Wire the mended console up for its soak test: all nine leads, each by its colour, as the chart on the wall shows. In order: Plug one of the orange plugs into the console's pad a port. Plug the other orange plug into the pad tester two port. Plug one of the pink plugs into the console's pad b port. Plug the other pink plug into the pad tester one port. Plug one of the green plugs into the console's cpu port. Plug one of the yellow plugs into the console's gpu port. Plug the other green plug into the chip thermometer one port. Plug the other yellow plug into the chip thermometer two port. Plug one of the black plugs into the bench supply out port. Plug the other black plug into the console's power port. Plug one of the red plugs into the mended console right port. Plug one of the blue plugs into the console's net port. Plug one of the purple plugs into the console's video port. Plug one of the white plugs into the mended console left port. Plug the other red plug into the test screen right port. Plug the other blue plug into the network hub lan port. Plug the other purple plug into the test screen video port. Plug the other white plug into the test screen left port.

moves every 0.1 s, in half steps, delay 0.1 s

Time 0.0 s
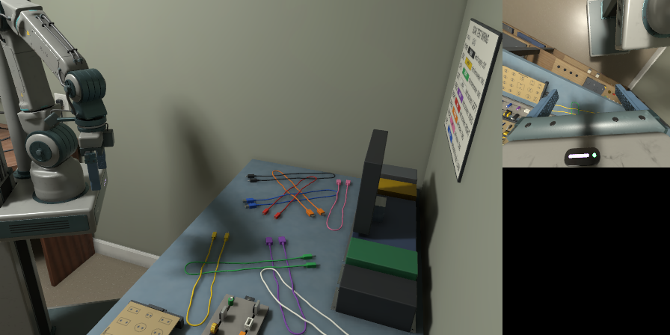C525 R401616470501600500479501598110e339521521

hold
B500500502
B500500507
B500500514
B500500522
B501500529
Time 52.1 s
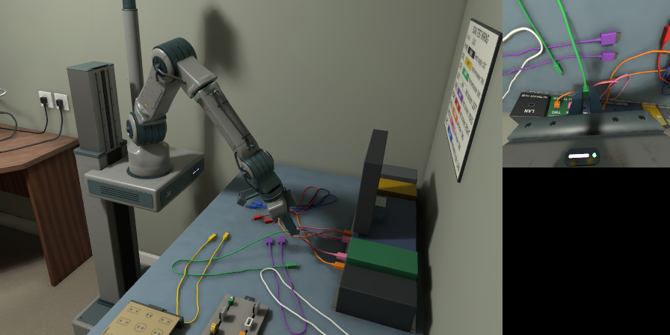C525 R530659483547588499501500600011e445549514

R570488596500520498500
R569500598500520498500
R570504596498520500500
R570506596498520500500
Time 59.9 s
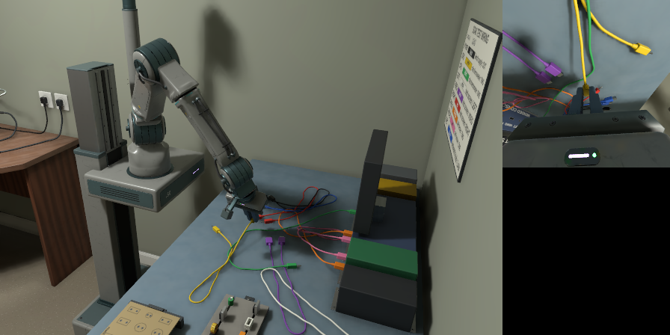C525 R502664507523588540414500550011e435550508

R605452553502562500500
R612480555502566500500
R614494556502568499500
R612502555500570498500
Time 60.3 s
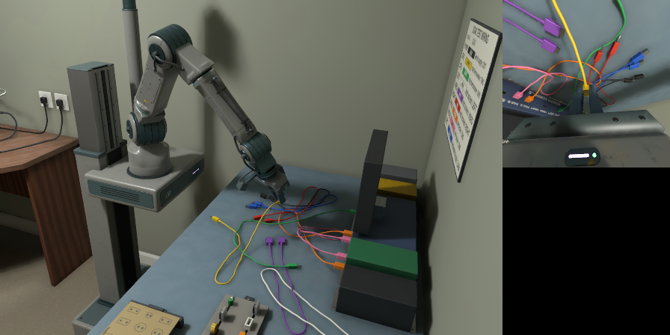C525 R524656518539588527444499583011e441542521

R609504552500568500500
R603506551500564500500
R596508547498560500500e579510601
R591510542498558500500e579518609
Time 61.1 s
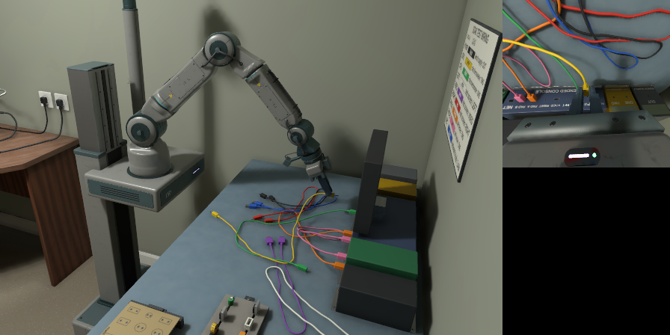C525 R568660537547587486529499596011e478552565

R555550494498516500500
R535540490
R516522493
hold
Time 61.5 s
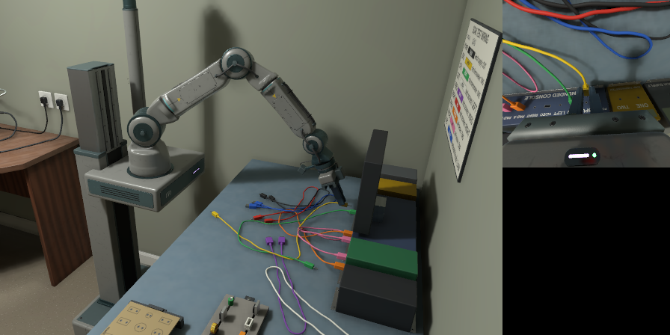C525 R577668536546587482536500593011e486561569

hold
hold
hold
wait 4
R512496491498500500500
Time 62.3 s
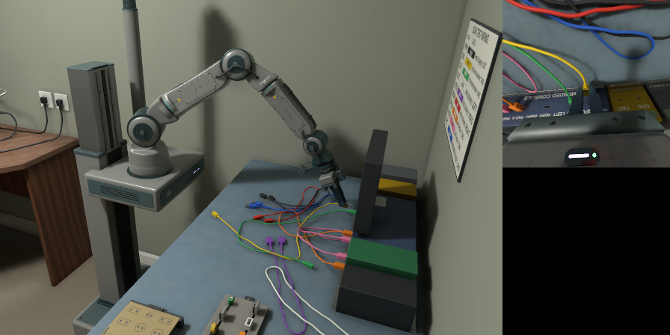C525 R577668536547587482536500593011e486561569

R522492485496500499500
R524494487
R518496492
R516498492
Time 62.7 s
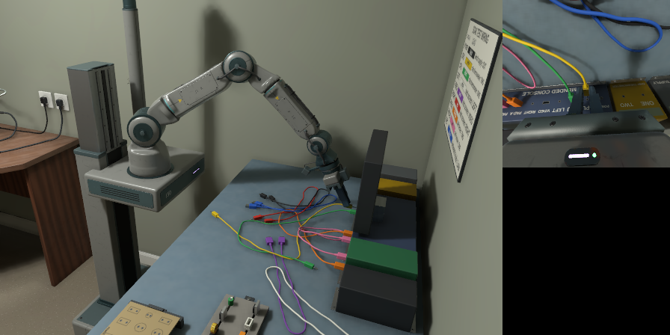C525 R581667533547586481536501593011e488564569

R516500492
R518500494
R520500492499500498500
R523500491499500496500
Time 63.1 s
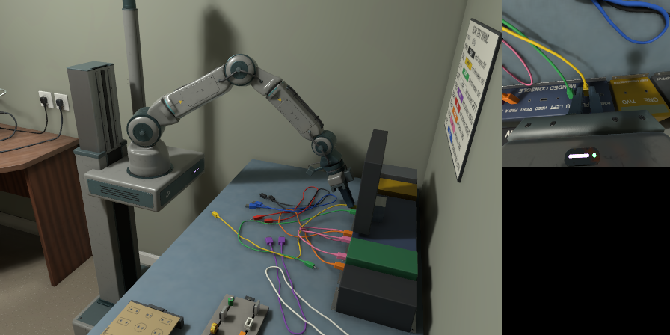C525 R584667532546587481536501593011e489567568

R525500491
hold
hold
R506500499
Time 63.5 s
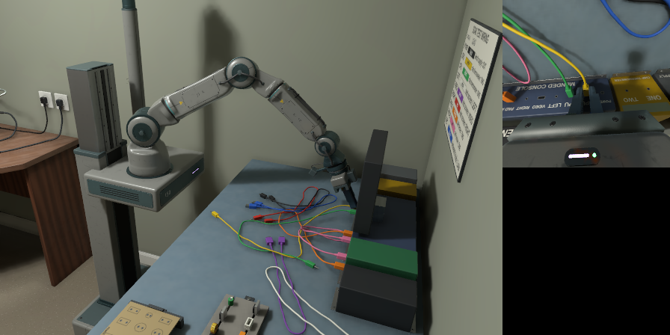C525 R585667531546587481536501593011e490568568

R498498501499500498500
R495498503
hold
hold
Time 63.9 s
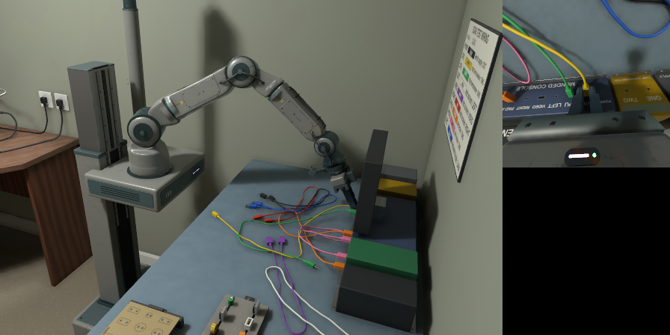C525 R585667531547586481536502593011e490567568

R496498501500502500510
R496498501500502500507
hold
R500500500
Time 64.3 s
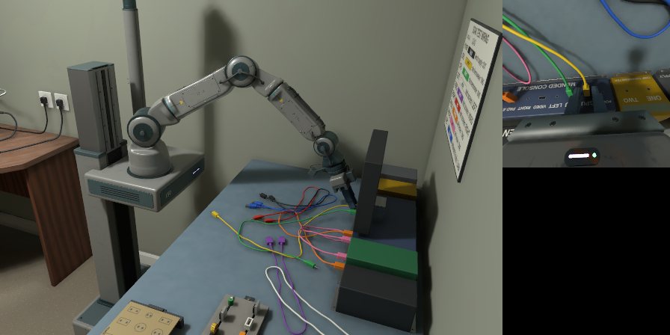C525 R585667532547586480536502593018e489567569

R498498500
R488476506
R474452506
R451440489
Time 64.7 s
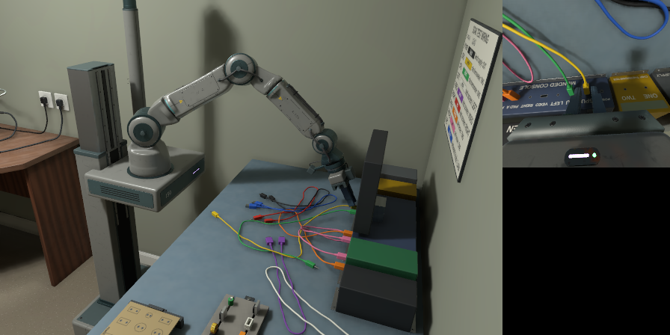C525 R582662533547586480536502593018e486562570

R431444459500502500503
R425464427502504500500
R425486406502506500500
R429502393502506500500
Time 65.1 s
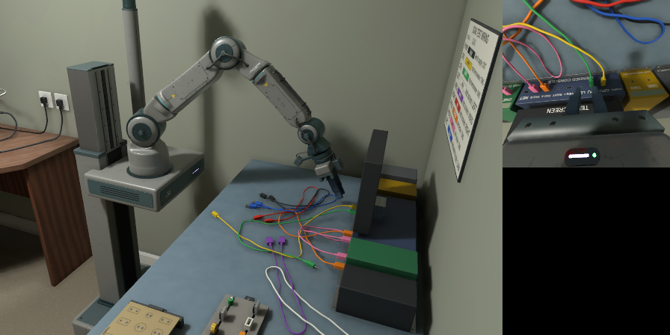C525 R569654522547586480538501592021e478552565

R429504393500506500503
R429504393500506500500
R431502393500506500500
R431506393502506500500
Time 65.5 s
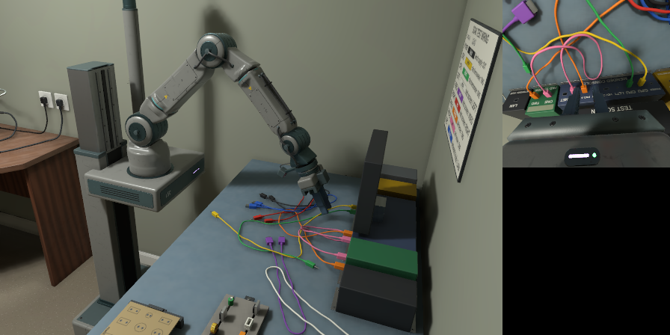C525 R551655496545586477543501590024e468547544

R432510396502506500500
R436518405
R445528419500504500503
R456534440
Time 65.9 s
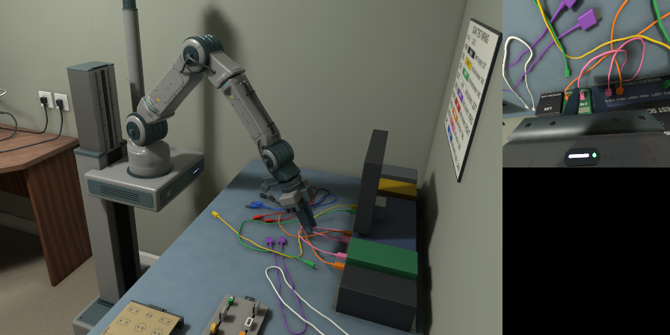C525 R538659476544587477546500589027e460548528

R470534462500502498500
R484522480
hold
hold
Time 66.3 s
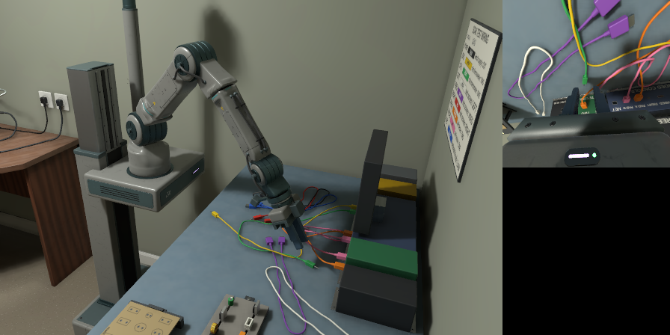C525 R533664471545586477547500588027e458551522

hold
hold
hold
hold
R510528494501502502500
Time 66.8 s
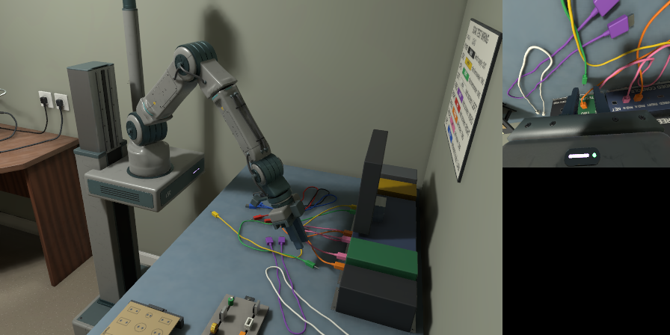C525 R534664471545586476547500588027e458551522

R520558486503502505500
R528568484503502505500
R524554485
R514528491
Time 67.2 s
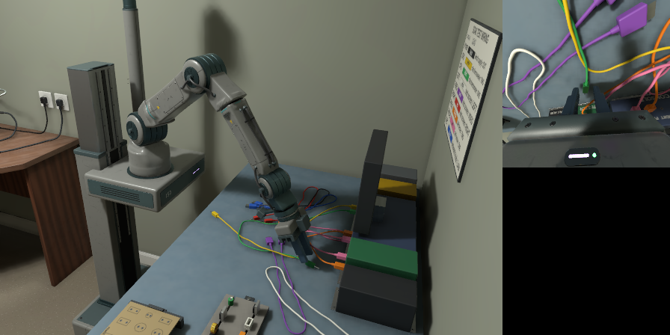C525 R538675468542588477548500588027e464559519

hold
hold
R500500502500500500473
hold
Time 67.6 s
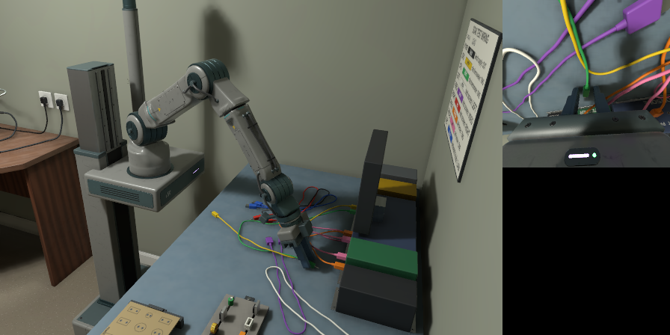C525 R539677468542588477548500588011e466562518

hold
hold
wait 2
R482496508
R467488519
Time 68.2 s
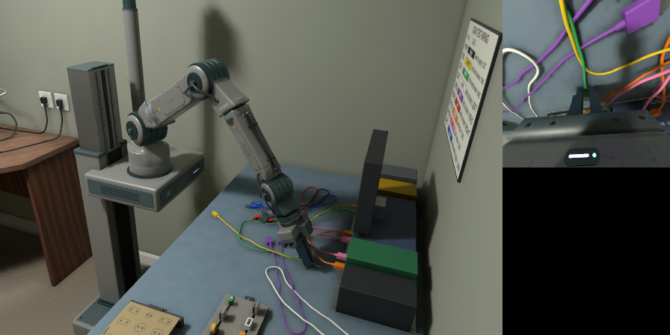C525 R539677468542588477548500588011e465561518

R468460523
R483434527500500502500
R507420547
R527420568500498502500
